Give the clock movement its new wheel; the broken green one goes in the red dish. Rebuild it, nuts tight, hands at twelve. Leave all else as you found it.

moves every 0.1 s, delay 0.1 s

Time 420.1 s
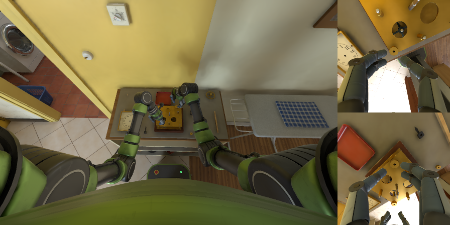C563 R518698370500600500578500437030t500475645i512523647m488523646e552650275 L484699335500600501583501444029t500524646i512477647m488477646e451653260 E500563

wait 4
L500500499
hold
hold
R500513499t500503500i500498500m500499500 L500512500500499500500t500499500i500501500m500501500
R500525498499499500500t500509497i500493498m500494498 L500524500499498500500
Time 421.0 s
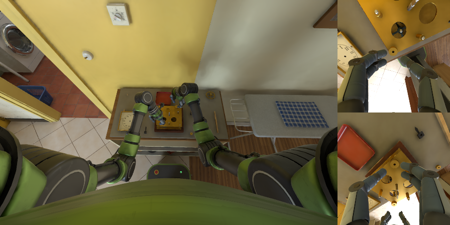C563 R518699370500600500578500437030t500476645i512523647m488523646e552650275 L485699335500600501583501444029t500524646i512477647m488477646e452653260 E500563

R500530498t500504499i500497499m500497500 L500529500
R500526498t500502501i500497501m500498501 L500526500t500495499i500504500m500503500
R500516499t500501502i500498501m500498501 L500516500t500494499i500505500m500504500
R500508499500499500500t500503501i500497501m500496501 L500508499500499500500t500495500i500505500m500504500
R500502499500498500500t500504500i500499500m500495500 L500502498500498500500t500498500i500505500m500504500
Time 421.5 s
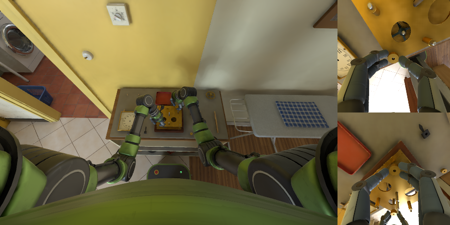C563 R518708370500600499578499438020t500481646i512518647m488518647e552650275 L485708335500600500584500445020t500519645i512482647m488481646e452653260 E500563

R500501498500493500500t500504499i500497499m500498499 L500501498500493500500t500501500i500504500m500504500
R500501498500475500500t500511496i500490497m500493497 L500500499500475500500t500496498i500502499m500502499
R500501498500454500500t500514493i500488495m500491496 L500500500500454500500t500488495i500507497m500507497
R500500498500437500500t500514494 L500500500500437500500t500481492i500512495m500513495
R500499498500429501500t500515494i500488496m500491497 L500499500501429500500t500480492i500512495m500513495
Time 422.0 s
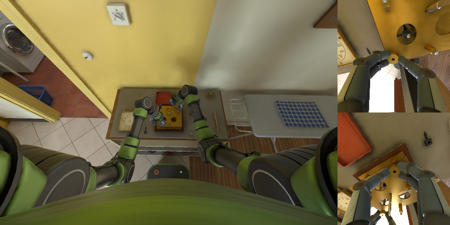C563 R518709370502600499596498473015t500483645i512516646m488515645e552648280 L485709335499600499598501482015t500517644i512486645m488484645e450654254 E500563

R500498498500425501500t500517493i500488496m500490497 L500499500501426500500t500481492
R501498498499425501500t500519492i500486495m500489496 L500499499501426500500
R501499498499430501500 L500499499501430499500
R501498499499438501500 L500499499502438499500
R500498499499457501500 L500498500502457499500
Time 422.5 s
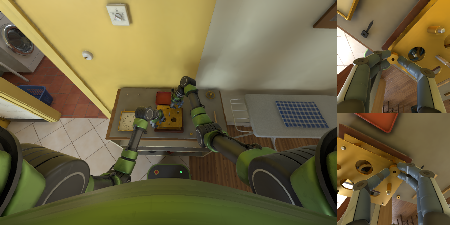C563 R518709369501600501582499557014t500484645i512515646m488515645e549641294 L485709336499600498576502565014t500516644i512486645m488484645e448654243 E500563

R500498499 L501498499502476499500
R500498499499490500500
L501499499
Rt500512495i500490497m500493498
hold
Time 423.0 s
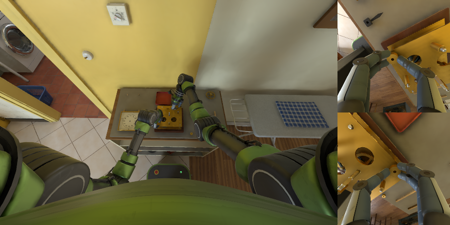C563 R518709369500600500562500579014t500484645i512516646m488515646e547637300 L485709336500600500554500584014t500516644i512485646m488484646e446654239 E500563

Rt500509496i500493497m500494498 Lt500487495i500510497m500510497
R500499499500501500500t500503499i500497499m500498499 L500499499500502501500t500496498i500503499m500503499
R500499499500506500500t500499500i500501500m500501500 L500499499500507501500t500501500i500499500m500499500
R500499500501525500500t500498500i500502500m500502500 L500499498500525500500t500502500i500498500m500498500
R500500500501545500500t500497500i500503500m500503500 L500499498500544500500t500503500i500497500m500497500
R501500499500561500500i500503500m500503500 L501499498500561500500
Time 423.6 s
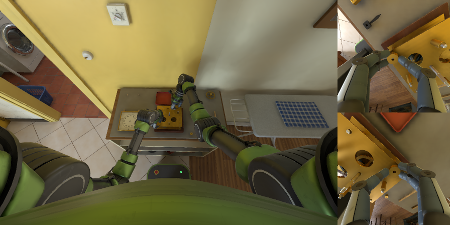C563 R518709370501600500577499564021t500480645i512518646m488518646e548639297 L484709335499600499571501571020t500519645i512483646m488481646e447654240 E500563

R501499499500570501500 L501499499500570499500
R500499499500573501500t500499500m500501500 L501499499500574499500
R500499499500574501500t500502500i500497500m500498500 L501498500500574498500t500502501i500502501m500502501
R499499499501570501500t500504500i500495500m500496500 L501498500500570498500i500504501m500504501
R499499499501563501500t500499500i500495500 L501498500500563499500
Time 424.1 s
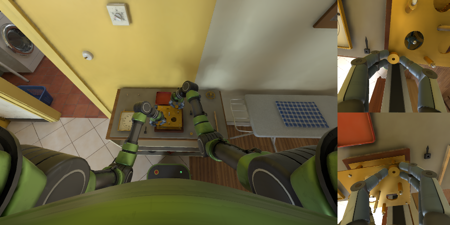C563 R518709370501600499596498473021t500480645i512518647m488519646e552648281 L484709335499600500598501482023t500522645i512483647m488481647e450654253 E500563

R499498499501543501500t500498500i500496500m500496500 L501499499500544499500t500499500i500501500m500501500
R499498499501520501500t500503499i500498499m500499500 L501499498499520499500t500493498i500504498m500504498
R499499499501487501500t500513496i500492497m500493498 L501499499499487500500t500486495i500510496m500509496
R499499498500459500500t500521492i500485494m500486495 L500499499500459500500t500480491i500516493m500516493
R500499498500439500500t500516493i500487494m500488495 L500499500500439500500t500481491i500517493m500517493
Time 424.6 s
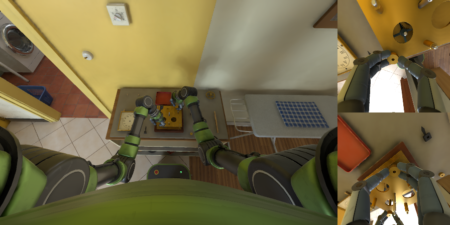C563 R518709370501600499589499455015t500483644i512515646m488515646e552649277 L485709335500600500593500463014t500517644i512486646m488484646e451654257 E500563

R500499498500429500500t500515494i500488495 L500499500501430500500m500517493
R500499498500426501500t500517493i500486494m500488495 L500498500500426500500t500481492
R500498498500425501500t500519492i500485494m500487495 L500498499501425500500m500516494
R500498498499429501500t500520491i500484493m500486494 L500498499501429499500
R500498498499436501500t500516493i500487495m500489495 L500498499502436499500
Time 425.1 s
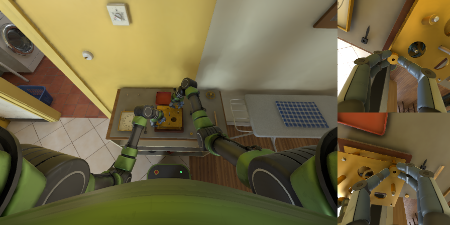C563 R518709370501600501587498548014t500484644i512514646m488515646e549642293 L484709335499600498583502556014t500517644i512487646m488485646e448654243 E500563

R500498498498456501500t500506498i500495499m500496499 L501498500502455499500
R500498498499480501500t500499500i500501500m500501500 L501498500502474499500
R500498499499513500500t500498500i500502500m500502500
R500499499500541500500t500497500i500503500m500503500
R501499500500561500500t500497500
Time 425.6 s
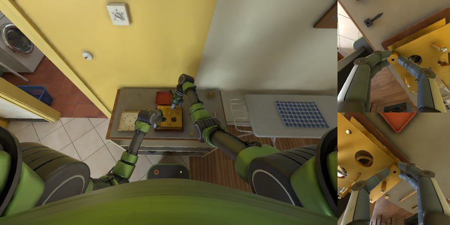C563 R518709369500600500572500570019t500481644i512517646m488518646e548638298 L485709335500600499555500584013t500516644i512486646m488485646e446654239 E500563

R501499499500570500500
R501499499500573501500
R500499499500574501500t500501501i500497500m500498500
R500499499501570501500t500502501i500496500m500496500
R499499499501563501500t500503501i500496500
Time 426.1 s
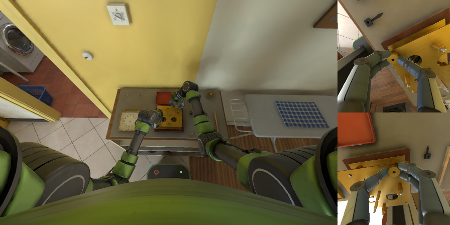C563 R518709370501600499596498473021t500479645i512517647m488518646e552648281 L485709336500600500554500584013t500516644i512486646m488485646e446654239 E500563

R499498499501543501500t500499500i500499500m500499500
R499498499501520501500t500507497i500495498m500495498
R500499499501487501500t500515493i500488495m500489496
R500500498500459500500t500521490i500482492m500483493
R500499498500439500500m500485494
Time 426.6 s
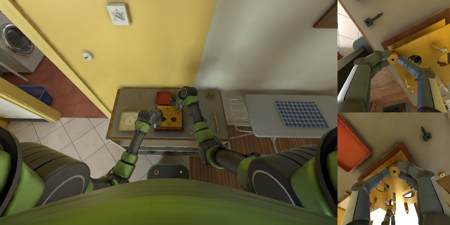C563 R518709370501600499589499455014t500483644i512515646m488515645e552649278 L485709336500600500554500584013t500516644i512486646m488485646e446654240 E500563

R500499498500429500500i500483493
R500498498500426501500t500519492
R500498498500426502500
R500498498499430502500
R500498498499437501500t500515494i500486495m500488496
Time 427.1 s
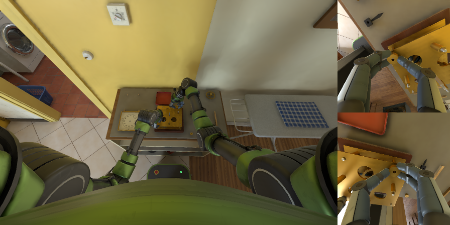C563 R518709369501600501587499548014t500484643i512515646m488515645e550642293 L485709336500600500554500584013t500516644i512486646m488485646e446654239 E500563

R500498499499456501500t500506498i500495498m500495498
R500498499499480501500t500499500i500501500m500501500
R500499499500513500500t500498500i500502500m500502500
R500499500500541500500t500497500i500502500m500502500 Lm500517493
R500499500500561500500
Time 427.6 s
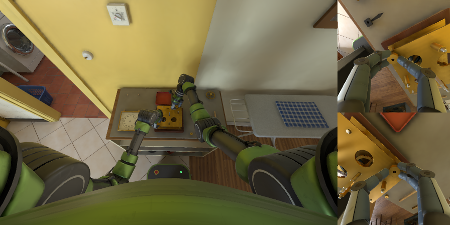C563 R518709369500600500572500570019t500481644i512517646m488517646e548638299 L485709336500600499554500584013t500516644i512486646m488485646e446654239 E500563

R500499499500570500500
R500499499500574501500
R500499499500574501500t500500502i500497500m500498501
R500499499501570501500t500501502i500496500m500501501
R500498499501563501500t500502501
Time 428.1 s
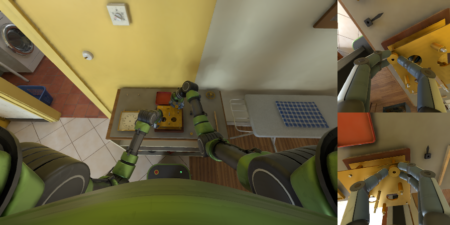C563 R518709370501600499596498473021t500479645i512516647m488518647e552648281 L485709336500600500554500584013t500516644i512486646m488485646e446654239 E500563

R499498499501543501500t500505500i500501500
R499499499501520501500t500504499i500497499m500497499
R500499499501487500500t500511495i500490496m500489496
R501500498500459500500t500518491i500481492m500483493
R500499498500439500500t500519491i500481492m500484494
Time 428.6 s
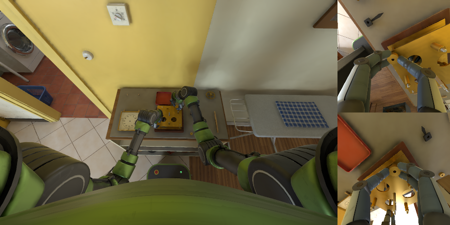C563 R518709370501600499589499455015t500483644i512515646m488516646e552649278 L485709336500600500554500584013t500516644i512486646m488485646e446654240 E500563

R500499498500429501500t500515494i500486495m500489497
R500498498500426501500t500517493i500485494m500488496
R500498498500426501500t500516493
R500498498500430501500
R500498498499437501500t500514494i500487495m500489496
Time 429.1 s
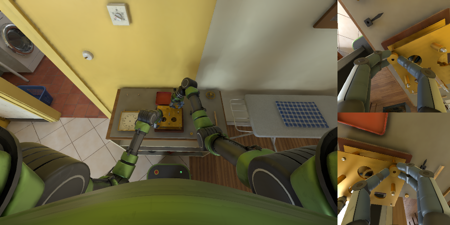C563 R518709370501600501587498548015t500483644i512515646m488515646e550642293 L485709336500600500554500584013t500516644i512486646m488485646e446654239 E500563

R500498499499456501500t500506498i500495498m500496499
R500498499499480501500t500499500i500501500m500501500 Lt500483493i500517493
R500499499499513500500t500498500i500502500m500502500
R500499499500541500500t500497500i500503500m500503500
R500500499500561500500
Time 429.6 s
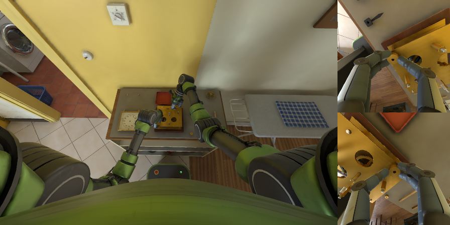C563 R518709369501600500576499565020t500481644i512517646m488519646e549639297 L485709336500600499554500584014t500516644i512486646m488485646e446654239 E500563

R500499499500570500500
R500499499500574501500i500503500m500501500
R500499499500574501500t500501501i500497500m500497500
R500499499501570501500t500503501i500496500m500496500
R500498500501563501500m500496500
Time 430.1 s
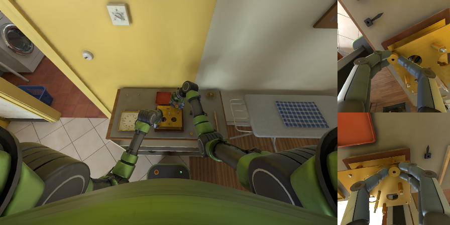C563 R518709370501600499596498473020t500480645i512517646m488518646e552648281 L485709336500600500554500584014t500517644i512486646m488485646e446654239 E500563

R500498500501543501500t500504500i500501500m500496500
R500498499501520501500t500507497i500495498m500496498
R500499499501487500500t500513494i500490496m500490496
R500500499501459500500t500515493i500487495m500487495
R500499499500439500500m500488496
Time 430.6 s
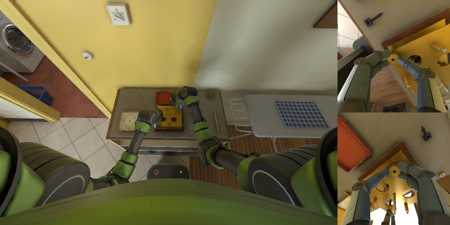C563 R518709370501600499589499455016t500483644i512516646m488516646e552649278 L485709336500600500554500584014t500517644i512486646m488485646e446654240 E500563

R500498498500429501500t500517493i500486495m500487495
R500498499500425501500t500519492i500485494m500485494
R501498499500425502500t500520490i500483493m500483493
R501498499499429501500t500520491
R500498499499436501500i500484494
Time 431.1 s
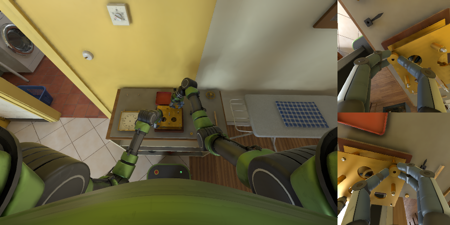C563 R518709370501600501588498548015t500483644i512515645m488515646e550642293 L485709336500600500554500584014t500517644i512486646m488485646e446654240 E500563

R500498499499454501500
hold
R500498499499488501500
hold
hold
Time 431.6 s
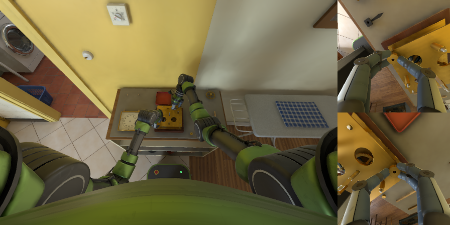C563 R518709369500600500562500579015t500483644i512515646m488515646e547637300 L485709336500600500554500584014t500517644i512486646m488485646e446654239 E500563

hold
L500499499
Lm500518492
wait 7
R500498499500502500500t500510496i500492497m500491497 L501499499500502500500t500491497i500508497m500509497
R500498499500507500500t500501500i500499500m500499500 L501499499500507500500t500499500i500501500m500501500
R500498499500525500500t500499500i500501500m500501500 L501499499500525500500t500501500i500499500m500499500
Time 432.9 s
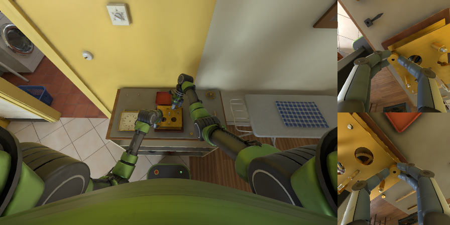C563 R518709369500600500563500578016t500482644i512515646m488516646e547637300 L484708336500600500556500583015t500517644i512486646m488484646e446654239 E500563

R499499499500545500500t500498500i500503500m500502500 L501499498500544500500t500503500i500498500m500498500
R500500499500561500500t500498500i500503500m500502500 L501500498500561500500t500503500i500497500m500497500
R500500499500570500500 L501499499501570499500
R500499499500573501500t500499500 L501499499501574499500
R500499499500574501500t500498501i500498501m500497500 L501498500501574498500t500502501i500503500m500503500
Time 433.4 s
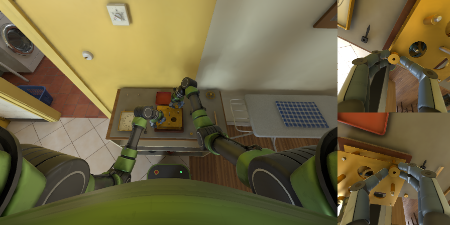C563 R518709370502600500599498512022t500480645i512518646m488519646e551645287 L484709335499600500598501522022t500521645i512482647m488481646e449655247 E500563

R500499498501570501500i500496501m500495500 L501498500500570499500t500498500i500503499m500503499
R499499499501563501500i500499500m500498500 L501498500499563499500t500489497i500510497m500509497
R499498499501543501500t500506499i500497499m500497499 L501498499499544499500t500496500i500501500m500503500
R499498499501520501500t500514495i500491496m500491496 L501499499499521499500t500498500i500503499m500501500
R499499499501487501500t500521491i500485494m500485494 L500499499500487500500t500490496i500510496m500508497
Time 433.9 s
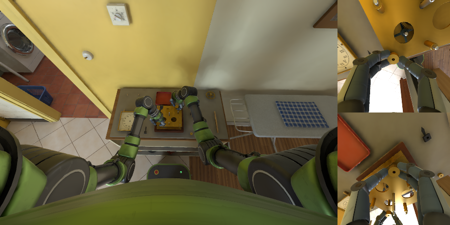C563 R518709370500600499581499442017t500482645i512516646m488516646e552650276 L485708335500600500586500449019t500520645i512484647m488484646e451654259 E500563

R500499498500459500500t500520491i500483493m500483493 L500499499500459500500t500482492i500517493m500515494
R500498498500439500500t500520491i500483493m500482493 L500499499500439500500t500480491i500518493m500517493
R499498498500429500500 L500499499500429500500t500480491
R500498498500425501500 L500499499500426500500
R500498498500425502500 L500499500501425500500
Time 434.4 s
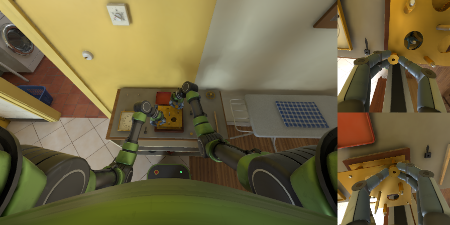C563 R518709369502600500599498511014t500483644i512514646m488515646e551645286 L485709335499600499598502519014t500518644i512486646m488486645e449654248 E500563

R500498498499429502500 L500499500501429499500
R500498498499437501500t500516493i500487495m500487495 L500498500502436499500
R500498498499456501500t500506498i500495498m500495498 L501498500502455499500
R500498498499480500500t500499500i500501500m500501500 L501498500502474499500
R499498499499513500500t500498500i500502500m500502500
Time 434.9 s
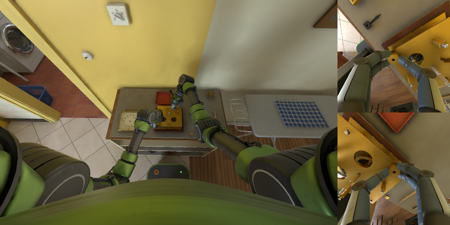C563 R518709369500600501565499576017t500482644i512515646m488516646e548638299 L484709335500600499557501582014t500518644i512486646m488486646e446654239 E500563

R499498499499541500500t500497500i500503500m500502500
R500499499500561500500m500501500
R500499499500570500500t500499500
R500499499500574501500t500501500
R500499499500574501500t500501501i500498500m500497500
